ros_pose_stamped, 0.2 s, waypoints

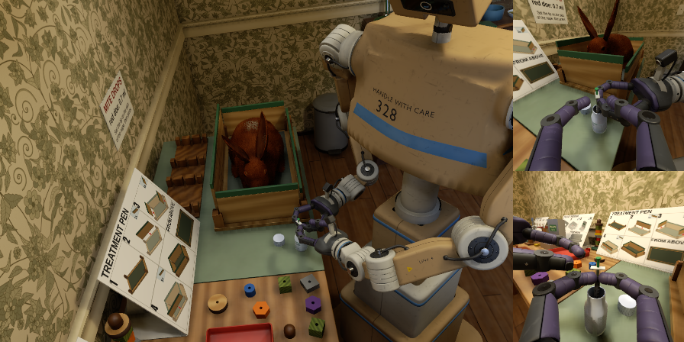R 299 -197 99, 100 1 0, 1 -100 0, 1, tips 0 -10 130, 0 7 131. L 297 -157 127, -13 -96 -25, -99 14 0, 24, tips 0 20 146, 0 -20 146. Base. Camera 850 468 984, -44 -66 -61, -78 62 -12
right_pose: {position: {x: 0.2988, y: -0.1965, z: 0.0989}, orientation: {x: -0.707, y: -0.001, z: -0.707, w: 0.003}}
right_gripper: {position: 0.0009}
right_thumb: {thumb_x: 0.0000, thumb_y: -0.0101, thumb_z: 0.1296}
right_index: {index_x: 0.0000, index_y: 0.0075, index_z: 0.1306}
left_pose: {position: {x: 0.2973, y: -0.1566, z: 0.1270}, orientation: {x: 0.521, y: -0.595, z: 0.402, w: 0.462}}
left_gripper: {position: 0.0237}
left_thumb: {thumb_x: 0.0000, thumb_y: 0.0202, thumb_z: 0.1458}
left_index: {index_x: 0.0000, index_y: -0.0201, index_z: 0.1465}
base: {forward: 0.0000, left: 0.0000, turn_left: 0.000}

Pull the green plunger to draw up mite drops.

right_pose: {position: {x: 0.2987, y: -0.1970, z: 0.0875}, orientation: {x: -0.709, y: -0.001, z: -0.705, w: 0.003}}
right_gripper: {position: 0.0000}
right_thumb: {thumb_x: 0.0000, thumb_y: -0.0033, thumb_z: 0.1253}
right_index: {index_x: 0.0000, index_y: -0.0046, index_z: 0.1217}
left_pose: {position: {x: 0.2950, y: -0.1729, z: 0.1184}, orientation: {x: 0.523, y: -0.597, z: 0.403, w: 0.455}}
left_gripper: {position: 0.0243}
left_thumb: {thumb_x: 0.0000, thumb_y: 0.0212, thumb_z: 0.1461}
left_index: {index_x: 0.0000, index_y: -0.0204, index_z: 0.1466}
